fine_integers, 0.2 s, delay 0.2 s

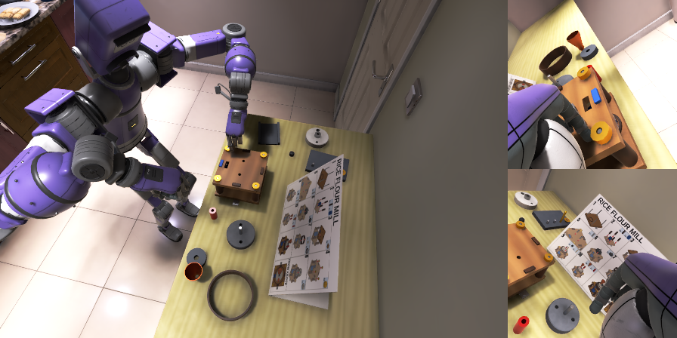R 458 -215 1162, 0 0 -100, 80 61 0, 28, tips 15 17 124, 15 76 125, 6 44 74, -10 40 66. L 410 134 974, 0 0 -100, -39 92 0, 28, tips 15 -19 125, 14 -82 125, 7 -44 74, -10 -40 66. Base. Camera 798 -405 1786, -27 48 -83, 87 50 1
45837,-21518,116249,-13935,-28129,47,2786,1487,1721,12429,1524,7637,12530,634,4377,7393,-981,4036,6582,41041,13448,97384,6262,-30767,36,2841,1521,-1936,12454,1430,-8163,12529,651,-4391,7406,-978,-4001,6553,0,0,0

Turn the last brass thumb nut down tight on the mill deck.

45814,-21525,116268,-13937,-28130,39,2790,1499,1710,12429,1527,7640,12528,635,4381,7356,-983,4035,6591,40807,12341,97378,6222,-30773,32,2671,1514,-1924,12455,1562,-7744,12622,649,-4372,7333,-981,-4000,6563,-11,8,3
